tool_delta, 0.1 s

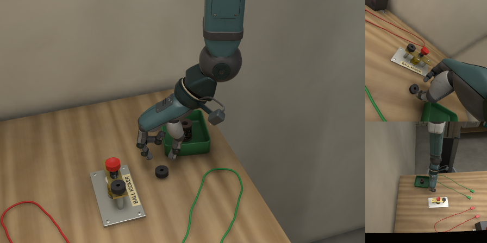R -48 653 744, 0 100 0, -100 0 1, 17, tips 15 24 124, 15 69 125, 6 43 74. Base. Camera 1567, 0 61 79, 100 1 0

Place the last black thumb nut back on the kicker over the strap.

R501500505500500500501t500498500i500502500m500501500 B500500500
